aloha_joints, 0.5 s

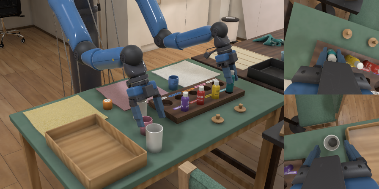R joints -3 36 74 0 -83 0, 737 -182 877, 47 2 -88, 5 -100 0, 82. L joints 12 25 89 2 -90 -3, 654 332 853, 41 6 -91, 15 -99 1, 31. Torso joints 606. Base. Camera 1490 -761 1458, -72 52 -46, 59 81 -1
[0.212, 0.441, 1.560, 0.032, -1.572, -0.057, 0.33, -0.051, 0.629, 1.299, -0.001, -1.442, 0.006, 0.87, 0.606, 0.000, 0.000, 0.000]

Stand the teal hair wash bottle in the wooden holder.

[0.205, 0.424, 1.558, 0.019, -1.543, -0.047, 0.27, -0.051, 0.629, 1.299, -0.001, -1.442, 0.006, 0.87, 0.606, 0.000, 0.000, 0.000]
